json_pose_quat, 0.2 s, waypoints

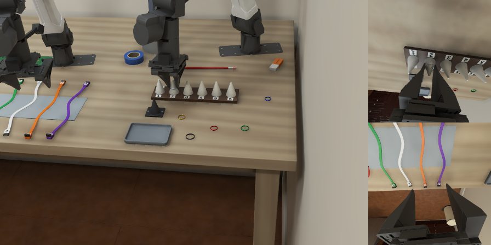R 396 -292 121, 6 2 -100, 1 100 2, 75. L 297 56 34, 20 -5 -98, 25 97 0, 21. Camera 1445 105 746, -80 -2 -59, 2 100 -6
{"right": {"position": [0.396, -0.292, 0.121], "rotation": [0.029, 0.004, 1.000, 0.008], "gripper": 0.075}, "left": {"position": [0.297, 0.056, 0.034], "rotation": [0.105, 0.124, 0.987, -0.014], "gripper": 0.021}}

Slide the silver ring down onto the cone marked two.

{"left": {"gripper": 0.036}}
